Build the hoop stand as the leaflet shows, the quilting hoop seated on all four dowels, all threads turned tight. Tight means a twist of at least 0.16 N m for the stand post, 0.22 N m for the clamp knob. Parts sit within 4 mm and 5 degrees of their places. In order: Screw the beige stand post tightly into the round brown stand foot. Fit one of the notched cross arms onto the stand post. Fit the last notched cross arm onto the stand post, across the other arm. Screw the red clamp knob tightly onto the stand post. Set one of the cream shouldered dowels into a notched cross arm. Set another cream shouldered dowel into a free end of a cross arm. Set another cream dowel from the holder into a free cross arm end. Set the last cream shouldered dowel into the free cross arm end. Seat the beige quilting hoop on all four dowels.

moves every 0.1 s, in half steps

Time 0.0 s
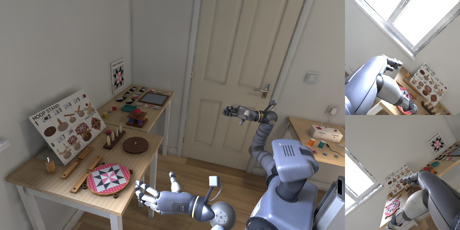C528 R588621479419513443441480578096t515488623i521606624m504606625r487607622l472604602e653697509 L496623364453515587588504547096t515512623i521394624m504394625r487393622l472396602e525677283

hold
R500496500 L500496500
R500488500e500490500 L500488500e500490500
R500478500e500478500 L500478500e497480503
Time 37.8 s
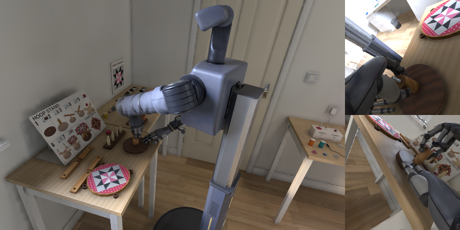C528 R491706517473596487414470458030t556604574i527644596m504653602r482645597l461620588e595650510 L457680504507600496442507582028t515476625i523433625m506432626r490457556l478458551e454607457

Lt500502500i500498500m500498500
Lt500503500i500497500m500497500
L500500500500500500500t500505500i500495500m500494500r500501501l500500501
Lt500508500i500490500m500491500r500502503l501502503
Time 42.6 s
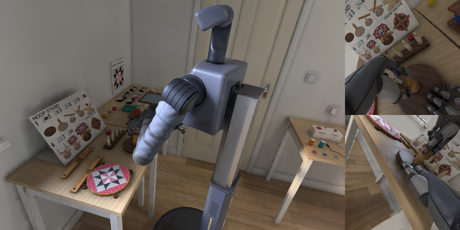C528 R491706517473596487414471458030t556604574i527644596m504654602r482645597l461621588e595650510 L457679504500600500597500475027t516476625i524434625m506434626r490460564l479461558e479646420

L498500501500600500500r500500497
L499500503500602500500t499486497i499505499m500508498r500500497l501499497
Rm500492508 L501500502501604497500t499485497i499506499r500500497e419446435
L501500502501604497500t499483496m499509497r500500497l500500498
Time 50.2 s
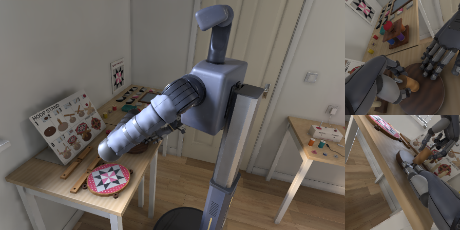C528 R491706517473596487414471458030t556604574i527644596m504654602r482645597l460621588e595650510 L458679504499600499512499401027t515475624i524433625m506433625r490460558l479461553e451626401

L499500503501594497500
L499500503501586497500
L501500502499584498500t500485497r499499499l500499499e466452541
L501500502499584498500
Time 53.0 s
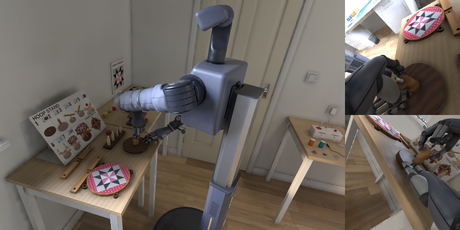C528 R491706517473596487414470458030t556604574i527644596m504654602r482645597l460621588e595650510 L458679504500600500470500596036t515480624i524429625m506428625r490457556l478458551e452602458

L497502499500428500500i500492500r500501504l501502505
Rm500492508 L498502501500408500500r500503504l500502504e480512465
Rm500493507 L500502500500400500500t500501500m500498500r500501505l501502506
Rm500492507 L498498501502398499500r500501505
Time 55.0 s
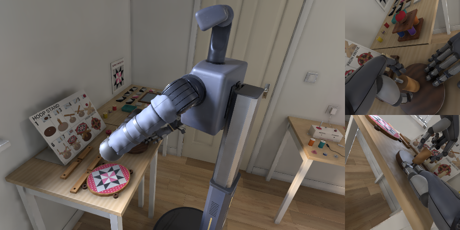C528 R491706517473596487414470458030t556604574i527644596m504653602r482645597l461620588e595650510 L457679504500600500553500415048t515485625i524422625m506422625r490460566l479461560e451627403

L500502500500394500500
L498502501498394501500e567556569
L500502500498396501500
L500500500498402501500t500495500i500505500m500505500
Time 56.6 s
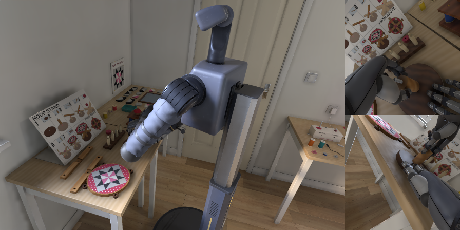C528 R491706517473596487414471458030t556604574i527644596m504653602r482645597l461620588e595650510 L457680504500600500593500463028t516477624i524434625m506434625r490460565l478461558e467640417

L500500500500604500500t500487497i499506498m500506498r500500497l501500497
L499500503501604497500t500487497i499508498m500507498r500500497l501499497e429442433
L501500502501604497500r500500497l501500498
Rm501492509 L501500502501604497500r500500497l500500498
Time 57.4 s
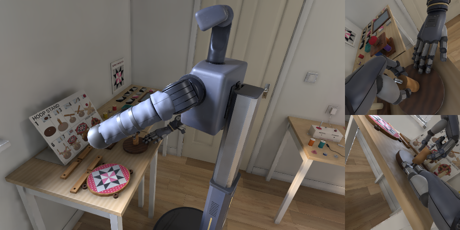C528 R491706517473596487414470458030t556604574i527644596m505653602r482645597l461620588e595650510 L458680504500600499477499403027t515476624i524434625m506434625r491459558l479460553e441614404

L500500500500578500500e472452541
L500500500499578498500r499499499l500499499
L500500500499580498500
L500500500499590498500
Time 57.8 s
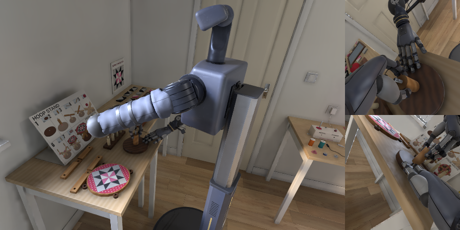C528 R491706517473596487414470458030t556604574i527644596m505653602r482645597l461620588e595650510 L458680504500600500427499431027t516476624i524434625m506434625r490458556l478458551e438608413

L500500500500600500500r500498499
L500500500500604500500
Rm500492509 L500500500499604498500e518488601
L500500500499604498500
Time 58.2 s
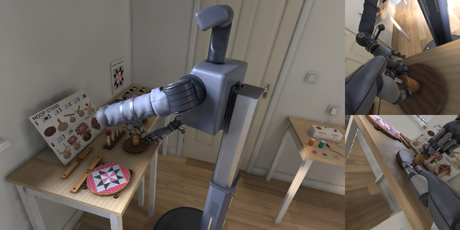C528 R491706517473596487414470458030t556604574i527644596m504653602r482645597l461620588e595650510 L458680504500600500401500490027t516476624i524434625m506434625r490457556l478458551e441607432

L500500500500606500500
L500500500499606503500
L500500500499606503500e536478583
L500500500498604501500
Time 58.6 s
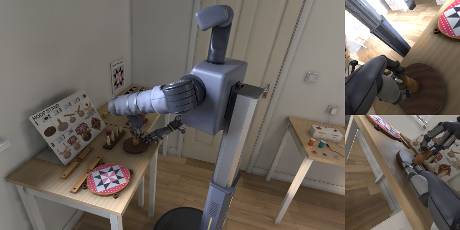C528 R491706517473596487414470458030t556604574i527644596m504654602r482645597l461620588e595650510 L458680504500600501427500569027t516476624i524434625m506434625r490457556l478458551e447604450

L500500500498604501500
L500500500499590503500
Rm500492508 L500500500501570502500
L501500502500542500500t498487497i499507498
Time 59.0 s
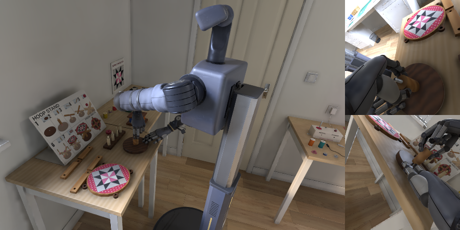C528 R491706517473596487414470458030t556604574i527644596m505654602r482645597l461621588e595650510 L458680504500600500477500597027t516476624i524434625m506434625r490457556l478458551e452601458

L501500502498518501500
hold
hold
L500500500500506500500t499492498i499504499m500504498
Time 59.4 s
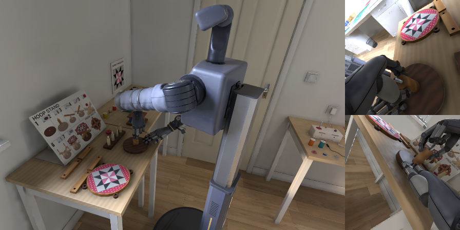C528 R491706517473596487414470458030t556604574i527644596m505653602r482645597l461621588e595650510 L457680504500600499481500598027t515476624i524434625m507434625r490457556l478458551e452601459

Rm499492508 L500500500502510499500t500499500i500501500m500501500
L501498502500502500500t500501500i500499500m500499500
L501500502500488500500t500502500i500498500m500498500
L501500502500470500500t500503500i500497500m500496500
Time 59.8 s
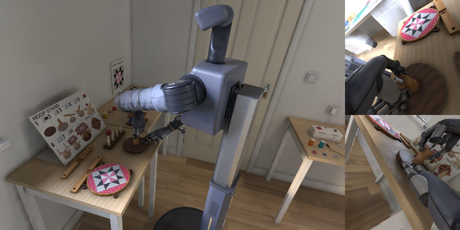C528 R491706517473596487414470458030t556604574i527644596m504653602r482645597l461621588e595650510 L458680504500600500478500598031t515478624i524432625m507432625r490457556l478458551e452601459

Rm500492508 L498500501500450500500t500506500i500493500m500492500r500501501l500501501
L497500499500426500500t500507500i500489500m500490500r500501502l500502504
L497502499500406500500i500492500r500502506l500501503e479514461
L500502500500398500500t500502500r500501504l501502503
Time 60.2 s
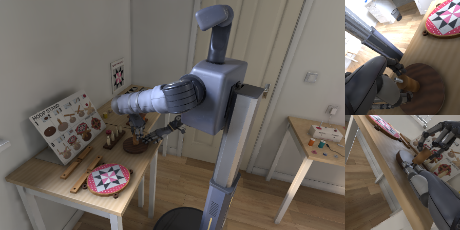C528 R491706517473596487414471458030t556604574i527644596m504654602r482645597l461621588e595650510 L458680504500600500428500570048t515485624i524421625m507422625r490459560l478460554e450604454

L498500501500396500500r500503504l501501504
L500500500500396500500r500502504
L498500501502396499500l500499503e466516406
L498500501502398499500l500500502
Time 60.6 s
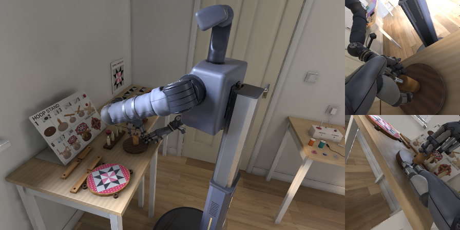C528 R491706517473596487414471458030t556604574i527644596m504653602r482645597l461621588e595650510 L458680504500600500400500501048t515485624i524421625m507421625r490461564l478461559e443608437

L498500501500398500500r500499501
L500502500500396500500r500499501e482510399
L500500500503398501500r500499501
L500500500503406501500
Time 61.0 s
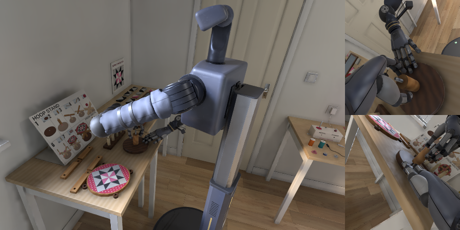C528 R491706517473596487414470458030t556604574i527644596m504653602r482645597l461621588e595650510 L457680504500600499426500433048t515485624i524421625m507421625r490460566l478461559e439610417

L502500499502416499500
L500500500500420500500e504508448
L500502500500422500500
L501502502500422500500
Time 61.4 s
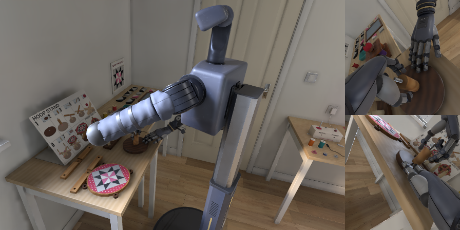C528 R491706517473596487414470458030t556604574i527644596m504653602r482645597l461621588e595650510 L457680504500600499475500403048t515485624i524421625m507421625r490460566l478461559e440612406

Rm500492509 L501500502500420500500
L498500501501414502500
L498500501501406502500
Rm500492508 L498500501501400502500
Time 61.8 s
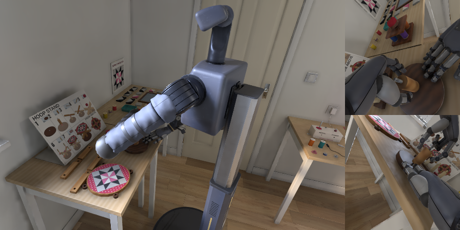C528 R491706517473596487414470458030t556604574i527644596m504654602r482645597l461621588e595650510 L458680504500600500538500408048t515485624i524421625m507421625r490460566l478461559e448623402

Rm501493507 L498500501500396500500
L498502501500394500500
Rm501492508 L497502499498394501500
L499502498496396502500e570544581
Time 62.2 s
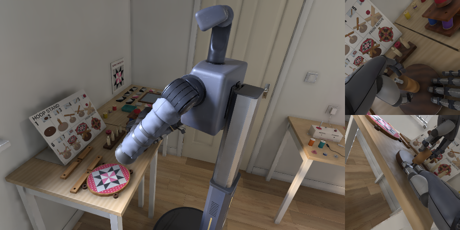C528 R491706517473596487414471458030t556604574i527644596m505654602r482645597l461621588e595650510 L457679504501600501591500459048t515485624i524421625m507421625r490460566l478461559e463638411

L502502499498404501500t500495500i500505500m500505500
Rm500492508 L502502499498422501500
L502502499496444500500t500495500i500505500m500505500
L502502499497466499500t500496500i500505500m500505500
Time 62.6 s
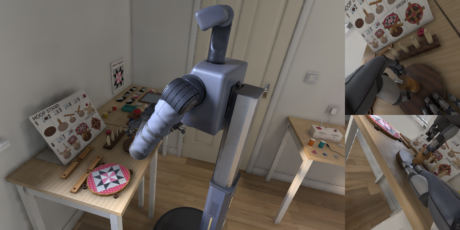C528 R491706517473596487414471458030t556604574i527644596m505654602r482645597l461621588e595650510 L457679504500600501600500509038t515480624i524427625m507427625r490460566l478461559e475643425

L500502500498484501500t500496500i500505500m500505500
L500500500498498501500t500496500i500505500m500505500e495498504
L500500500500506500500t500496500i500505500m500505500e488496498
L498500501500508500500t500502500i500505500m500505500
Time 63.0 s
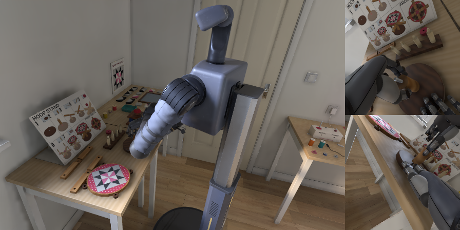C528 R491706517473596487414471458030t556604574i527644596m505653602r482645597l461621588e595650510 L457680504500600500599500512030t516477625i524432626m507432625r490460566l478461559e475643427

Rm500492509 L498500501500516500500i500503500m500502500
L500500500500536500500t500493499i499502499m500501499
L501502502500560500500t500487498i499504499m500504498r500500497l501499498
Rm500492508 L501502502499584498500t500486497i499506498m499505497
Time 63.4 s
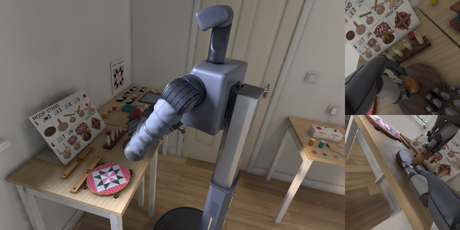C528 R491706517473596487414470458030t556604574i527644596m504654602r482645597l461621588e595650510 L457680504500600500598500478027t516476624i524434625m506433625r490460564l479461558e471641421

L498500501499598498500i499507498m499507497r500500497l501499497e432460423
L498500501500604500500t500487497r500500497
Rm500491508 L498500501500604500500m500507498r500500497l500500498
L500500500501604497500r500500497l500500498e430434450
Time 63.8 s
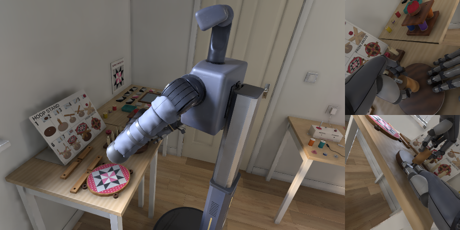C528 R491706517473596487414470458030t556604574i527644596m504653602r482645597l461621588e595650510 L458680504499600499556500417027t516476624i524434625m506434625r490460561l479460555e457632406

L500500500501602497500t499487497r500500497l500500498
Rm500490510 L500502500501598497500
L500502500499594498500r500499498l500499498
L500500500499586498500
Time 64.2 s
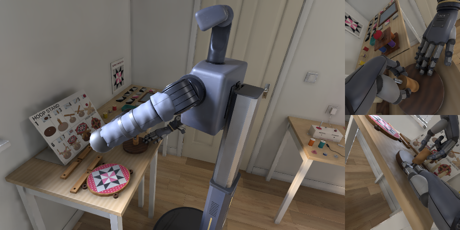C528 R491706517473596487414471458030t556604574i527644596m504653602r482645597l461621588e595650510 L458680504500600499489499401026t516476624i524434625m506434625r490459558l479459553e443617403

L498500501501580497500
L498502501501578497500r499499499l500499498e473456542
L498500501500578500500
L499500503500580500500
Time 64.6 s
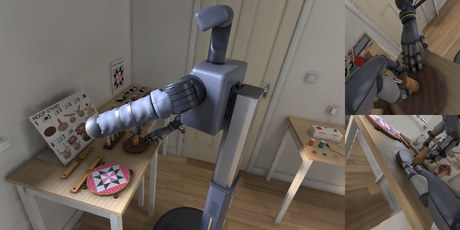C528 R491706517473596487414471458030t556604574i527644596m504653602r482645597l461621588e595650510 L458680504499600500437499422026t516476624i524434625m506434625r490458557l478458551e438608411

Rm500491510 L499500503499590498500t499487497r500499499
L500500500499600498500
Rm500492509 L501500502500604500500
L501500502500604500500e519486603
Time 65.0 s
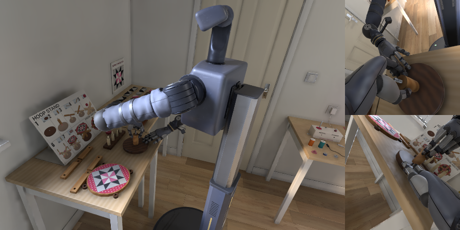C528 R491706517473596487414470458030t556604574i527644596m504653602r482645597l461621588e595650510 L458680504500600501402500482026t516476624i524434625m506434625r490458556l478458551e440609426

L501500502497606499500
L501500502498606501500
L501500502498606501500
L501500502498606501500e537480584
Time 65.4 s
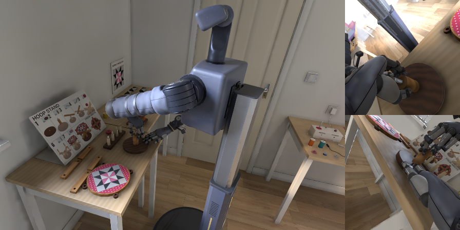C528 R491706517473596487414470458030t556604574i527644596m504654602r482645597l461621588e595650510 L458680504500600501412500547026t516476624i524434625m506434625r490458556l478458551e446605446

Rm500492508 L501500502498604501500
L501500502498602501500t497487497m500506498r500499500
L501500502496588502500
L501500502498568501500
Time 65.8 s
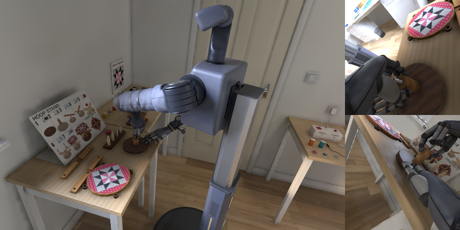C528 R491706517473596487414470458030t556604574i527644596m504653602r482645597l461621588e595650510 L457680504501600500469500595026t515476624i524434625m506434625r490457556l478458551e451602457

Rm500492508 L503500501498540501500
L503500501499516503500
hold
hold
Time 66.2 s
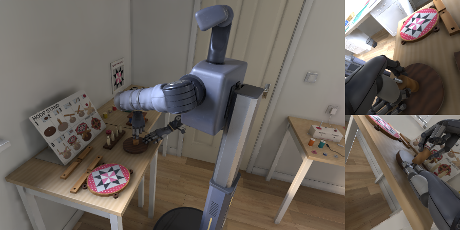C528 R491706517473596487414470458030t556604574i527644596m504653602r482645597l461621588e595650510 L457680504500600500481500598026t515476624i524434625m506434625r490457556l478458551e452601459

L503500501500506500500t499493498i499503499m500503499
L503500501500510500500t500499500i500501500m500501500e504508498
L503500501500502500500t500501500i500499500m500499500
L501500502500490500500t500503500i500498500m500497500
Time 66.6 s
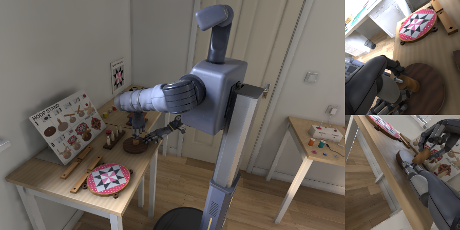C528 R491706517473596487414470458030t556604574i527644596m504653602r482645597l461621588e595650510 L458680504500600500483500599030t515478624i524433625m506433625r490457556l478458551e452602458

L499500503498470501500t500503500i500496500m500496500
L500500500498450501500t500506500i500492500m500492500r500501502l500501501
L500500500500424500500t500506500i500490500m500490500r500502503l500502504
L498502501501404502500r500503504l500501503
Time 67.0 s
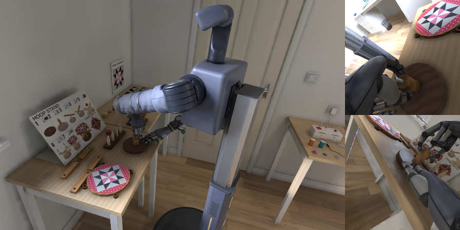C528 R491706517473596487414470458030t556604574i527644596m504654602r482645597l461621588e595650510 L458680504500600500443500582045t515484624i524423625m506423625r490458559l478460553e452605456

L497502499500396500500r500501506l501501505e472516445
L499500498502396499500r500501505
L498498501502396499500r500500504l500500503
L500500500500394500500l500500502
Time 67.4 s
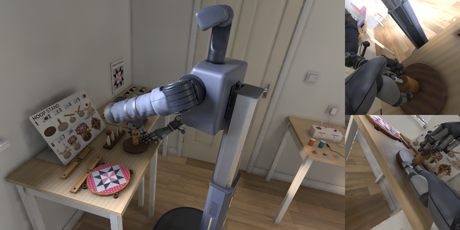C528 R491706517473596487414470458030t556604574i527644596m504653602r482645597l461621588e595650510 L458680504500600500402500519049t515485624i524421625m506421625r490460564l478460557e445609442

L498500501500394500500r500500502l500500502
L498500501502396499500
L498500501503396501500
L500500500501394502500l501501501
